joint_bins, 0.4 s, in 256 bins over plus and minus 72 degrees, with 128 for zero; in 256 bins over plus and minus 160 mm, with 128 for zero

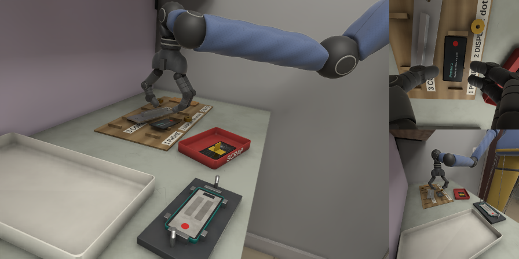R joints 34 13 -7 66 61 -108 147, 883 -441 73, 0 1 -100, -88 48 0, 55, tips 0 -39 164, 15 38 165, -15 38 165. Torso joints 930. Base. Camera 919 308 318, -16 -91 -39, -99 13 11

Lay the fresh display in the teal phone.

128 127 129 127 127 129 128 92 128 128 128 128 128 128 128 128 128 128 128 128 128
